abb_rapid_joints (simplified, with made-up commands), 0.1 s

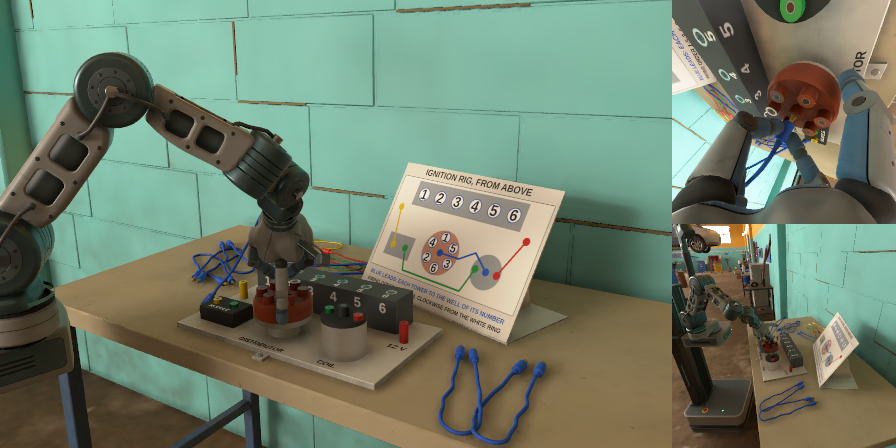R joints 89 -61 31 100 -47 34 -140, 521 -165 121, 33 51 -79, -81 58 3, 9, tips 0 -13 156, 98 0 155, 0 15 157, -98 0 156. Torso joints 571. Base. Camera -135 -1112 529, 62 74 -27, 76 -65 -2
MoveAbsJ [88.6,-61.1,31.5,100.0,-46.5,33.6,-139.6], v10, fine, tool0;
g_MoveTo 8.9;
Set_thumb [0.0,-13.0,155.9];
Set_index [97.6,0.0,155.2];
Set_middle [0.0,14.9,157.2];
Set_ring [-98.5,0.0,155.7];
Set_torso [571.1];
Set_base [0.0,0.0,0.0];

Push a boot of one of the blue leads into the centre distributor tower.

MoveAbsJ [88.5,-61.0,31.2,99.8,-45.3,34.8,-140.0], v30, fine, tool0;
g_MoveTo 0.0;
Set_thumb [0.0,4.7,145.1];
Set_index [98.0,0.0,154.9];
Set_middle [0.0,-13.4,138.1];
Set_ring [-98.4,0.0,155.7];
